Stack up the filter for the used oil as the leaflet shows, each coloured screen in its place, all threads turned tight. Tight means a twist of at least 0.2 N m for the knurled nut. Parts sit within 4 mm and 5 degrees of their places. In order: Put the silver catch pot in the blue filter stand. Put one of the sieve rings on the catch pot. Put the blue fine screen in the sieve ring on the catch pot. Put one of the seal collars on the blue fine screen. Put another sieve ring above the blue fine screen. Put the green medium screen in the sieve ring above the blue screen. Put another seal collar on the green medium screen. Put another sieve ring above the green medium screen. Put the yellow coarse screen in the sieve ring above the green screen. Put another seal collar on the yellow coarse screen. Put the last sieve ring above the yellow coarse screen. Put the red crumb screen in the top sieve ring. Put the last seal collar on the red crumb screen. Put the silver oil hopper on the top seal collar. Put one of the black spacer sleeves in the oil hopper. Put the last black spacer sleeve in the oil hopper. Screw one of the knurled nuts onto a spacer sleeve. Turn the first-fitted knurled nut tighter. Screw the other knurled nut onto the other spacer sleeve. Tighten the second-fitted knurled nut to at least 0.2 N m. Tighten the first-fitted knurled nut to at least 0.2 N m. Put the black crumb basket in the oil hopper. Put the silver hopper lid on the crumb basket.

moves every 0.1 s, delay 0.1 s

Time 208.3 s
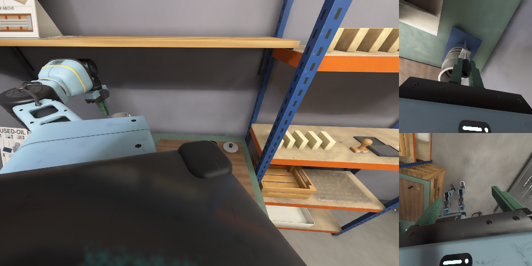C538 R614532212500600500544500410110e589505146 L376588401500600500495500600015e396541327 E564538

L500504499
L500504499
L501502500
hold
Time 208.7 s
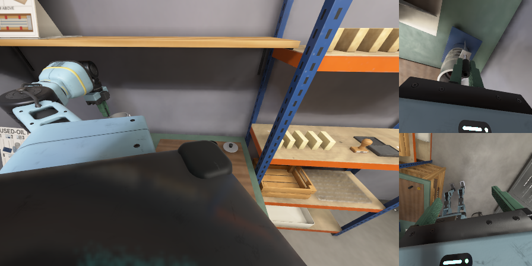C538 R614532212500600500544500410110e589505145 L376590401500600500495500600015e396542327 E564538

hold
L501506500
L501513500
L501517499
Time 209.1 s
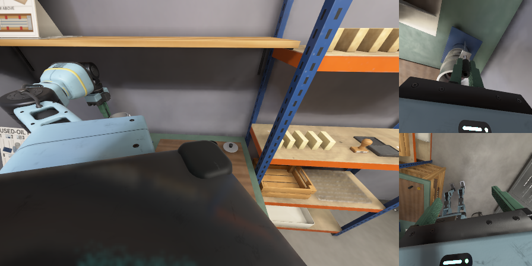C538 R614532212500600500544500410110e589505146 L376592401500600500495500600015e396542327 E564538

L501517499
L501512500
L501507500500500499516
L501504500
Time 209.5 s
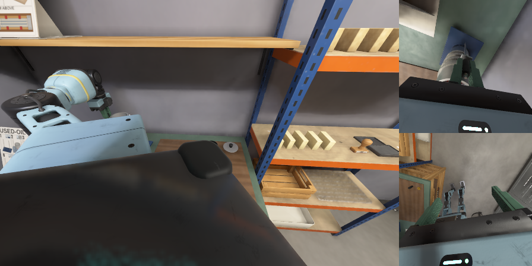C538 R614532212500600500544500410110e589505145 L377598401500600500495500600015e395545326 E564538

hold
hold
L500498500
L500488500
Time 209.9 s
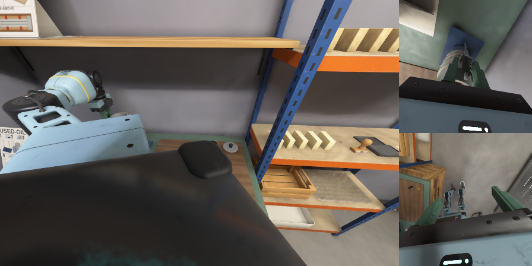C538 R614532212500600500544500410110e589505146 L377598401500600500495500600031e395546327 E564538

L500477499
L500465500
L502460499
L512470494500502500500
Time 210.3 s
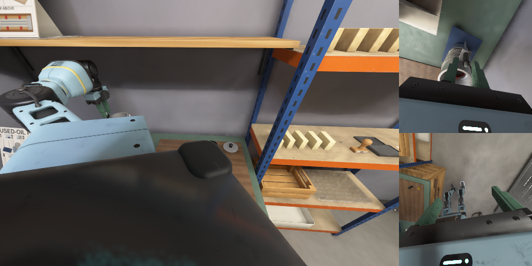C538 R614532212500600500544500410110e589505146 L377586401501600500495500600031e396541327 E564538

L523486488500505500500
L536497482499507500500
L546502478499509500500
L550504476500510500500
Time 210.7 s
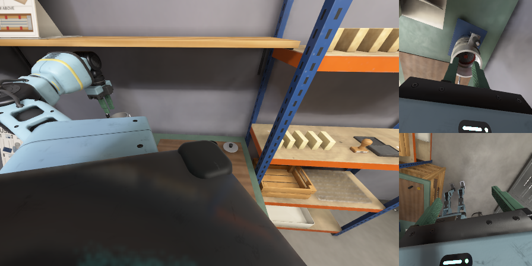C538 R614532212500600500544500410110e589505146 L389581395500600500503500600031e393538321 E564538

L549504476500509499500
L549504476499509499500
L550504476499510499500
L550504476500510499500
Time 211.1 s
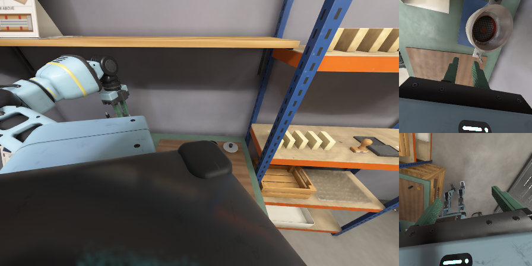C538 R614532212500600500544500410110e589505146 L411582385499600500518500598031e389539313 E564538

L550504476500510499500e499504500
L550504476499510499500e501505505
L550504476499510499500e503503509
L550505476499510499500e505501512
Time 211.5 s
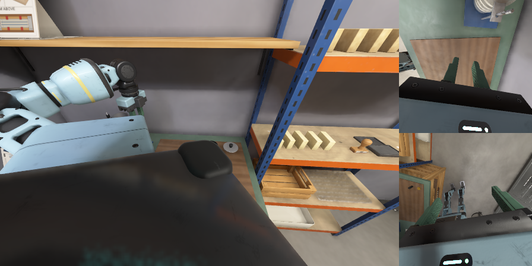C537 R614532212500600500544500410110e589505146 L433584375499600500532500595031e389540312 E564538

L550505476500510499500e507501516
L550505477500510500500e510501521
L549505477499509499500e513501525
L549505477499510499500e516501529
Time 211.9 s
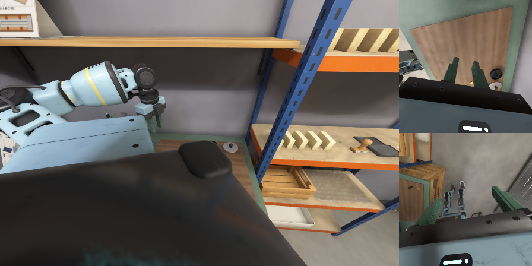C537 R614532212500600500544500410110e589505146 L455586365499600501546500589031e392540319 E564538

L548505477500510499500e519501532
L548506476500510500500e525502536
L548506477499510500500e530504539
L549507477499510499500e536506540
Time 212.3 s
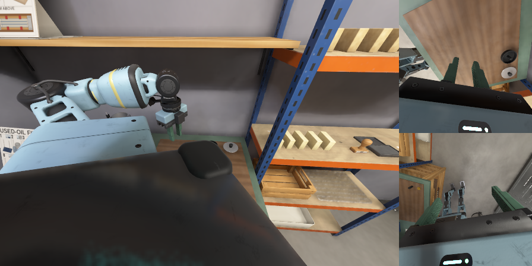C537 R614532212500600500544500410110e589505146 L476588355499600501559500580031e400540334 E564538

L548507477500509499500
L548507477500509500500
L548507477500510500500
L548507477500510499500
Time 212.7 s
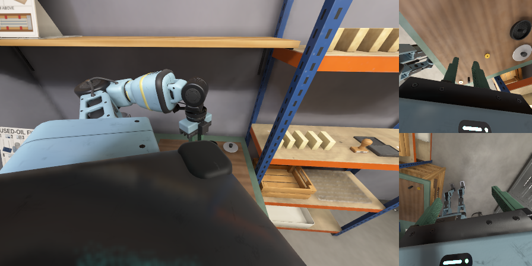C538 R614532212500600500544500410110e589505146 L498591345500600500570500571031e419544352 E564538

L548507477499510499500
L548507478500510500500
L548508478500510500500
L548508477500510499500e563512508
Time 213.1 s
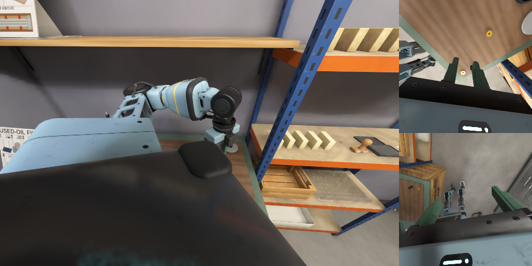C538 R614532212500600500544500410110e589505146 L520594335500600500581500559031e447551364 E564538

L548509477500509499500e560510503
L546515478500509499500e556512498
L542523480500509500500
L534534484500507499500
